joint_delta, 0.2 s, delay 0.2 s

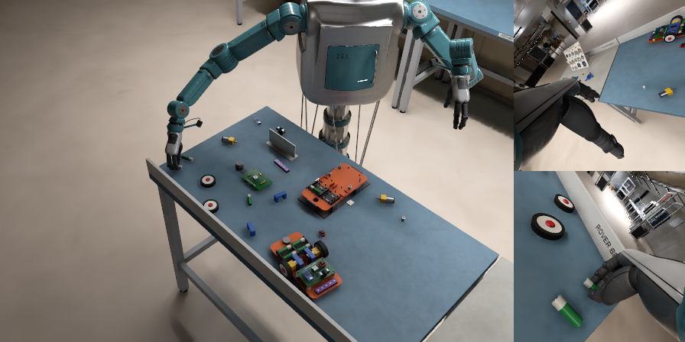R joints -6 58 8 49 91 -34 -38, 327 -707 16, 3 -1 -100, 94 -33 4, 11, tips 15 33 125, 24 60 125, 6 59 126. L joints 44 38 -15 122 41 -110 32, 467 279 327, 0 0 -100, -100 0 0, 96, tips 15 12 123, 21 -106 124, 4 -106 125. Torso joints 430. Base. Camera 1809 -462 1389, -72 4 -69, 6 100 0

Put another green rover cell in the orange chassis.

R501500500499500500499489t501511496i499496499m500494497 B500500500
